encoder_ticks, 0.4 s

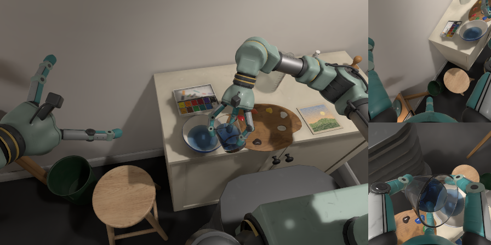R joints 82 12 -72 91 -95 110 -158, 360 76 959, -56 34 -75, 79 50 -36, 76, tips 0 -46 146, 38 22 146, -42 23 147. L joints 103 104 -60 117 -87 85 -129, 364 442 1158, 74 -41 -54, -54 -84 -10, 142, tips 0 109 127, 93 -53 131, -93 -53 131. Torso joints 282. Camera 24 279 1563, 55 -12 -83, -19 -98 2
2980,2182,1230,3089,966,3301,252,76,0,-46,146,38,22,146,-42,23,147,3218,3229,1364,3381,1059,3013,575,142,0,109,127,93,-53,131,-93,-53,131,282

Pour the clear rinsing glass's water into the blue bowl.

2974,2134,1209,2966,1012,3360,310,61,-1,-33,144,25,16,145,-19,12,142,3218,3230,1364,3382,1060,3013,575,142,0,109,127,95,-55,128,-95,-55,128,282
